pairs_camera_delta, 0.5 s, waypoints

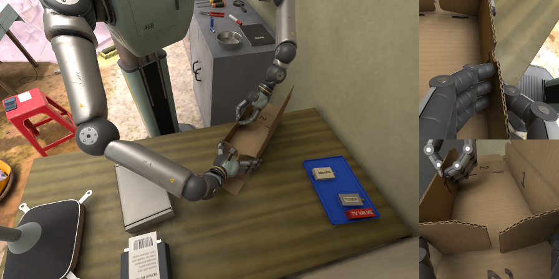R 117 49 743, 55 -42 72, 80 50 -33, 126, tips 0 -81 141, 23 87 139, 0 87 140, -23 85 142. L 139 -81 822, -55 77 33, -73 -63 25, 0, tips 0 12 144, 23 -2 144, 0 -3 145, -23 -4 144. Base. Camera 674, 2 -56 -82

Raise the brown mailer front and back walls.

R: position x=+0 y=-5 z=+4 rotation rx=+0.3 ry=-1.4 rz=-0.4 thumb thumb_x=+0 thumb_y=-2 thumb_z=-1 index index_x=+0 index_y=+2 index_z=-2 middle middle_x=+0 middle_y=+2 middle_z=-2 ring ring_x=+0 ring_y=+1 ring_z=-1 | L: position x=+2 y=+7 z=+7 rotation rx=-0.1 ry=+0.4 rz=-0.1 thumb thumb_x=+0 thumb_y=-23 thumb_z=-12 index index_x=+0 index_y=+7 index_z=-3 middle middle_x=+0 middle_y=+11 middle_z=-4 ring ring_x=+0 ring_y=+7 ring_z=-3 | base forward=-1 left=+0 turn_left=+0.0
